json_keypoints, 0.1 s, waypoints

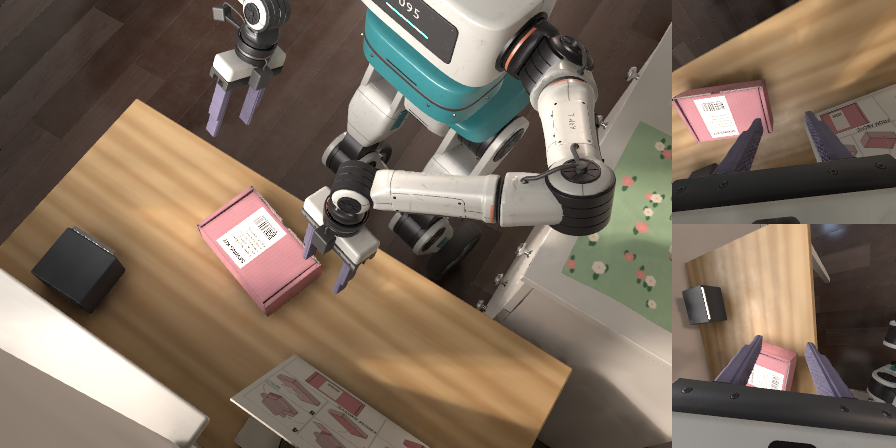R 440 -153 182, 42 -2 -91, -91 4 -42, 70. L 507 187 187, 21 -1 -98, 4 100 0, 70. Base. Camera 786 477 1338, -28 -27 -92, -73 68 2
{"right": {"points": [389.2, -150.5, 291.0, 480.6, -154.3, 201.3, 399.2, -150.8, 163.3]}, "left": {"points": [482.3, 187.9, 304.0, 508.9, 231.9, 186.5, 505.4, 141.9, 186.6]}, "base": [0.0, 0.0, 0.000]}

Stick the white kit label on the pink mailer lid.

{"done": true}
